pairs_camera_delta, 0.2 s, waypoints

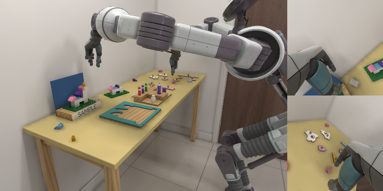R 237 -189 1536, 0 94 34, 26 -32 91, 28, tips 22 24 153, 22 92 155, 9 54 92. L -290 -190 1132, 0 94 34, 77 22 -61, 26, tips 21 -26 153, 22 -90 155, 9 -54 93. Base. Camera 461, -1 -94 -34

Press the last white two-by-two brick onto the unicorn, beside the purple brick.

R: position x=+53 y=+3 z=+26 rotation rx=+0.1 ry=+7.2 rz=+2.1 grip=+1 thumb thumb_x=+0 thumb_y=+0 thumb_z=+1 index index_x=+0 index_y=+0 index_z=+0 middle middle_x=+0 middle_y=+0 middle_z=+0 | L: position x=+0 y=+0 z=+0 rotation rx=-0.2 ry=+0.0 rz=+0.1 thumb thumb_x=+0 thumb_y=+0 thumb_z=+0 index index_x=-1 index_y=+0 index_z=+0 middle middle_x=+0 middle_y=+0 middle_z=+0 | base forward=+0 left=+0 turn_left=+0.0
